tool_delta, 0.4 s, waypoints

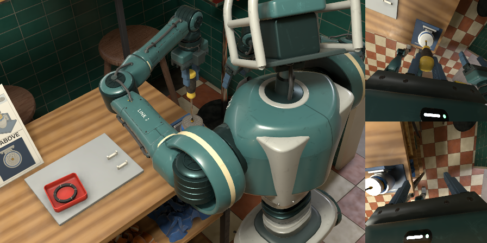R 130 982 1240, -20 96 19, 70 1 72, 86. L -17 862 1092, -1 100 1, 69 0 73, 29. Base. Camera 1172, -3 69 72, 100 5 0

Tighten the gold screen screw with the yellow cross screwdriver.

R500500500 L502498499499500580471 B501499500
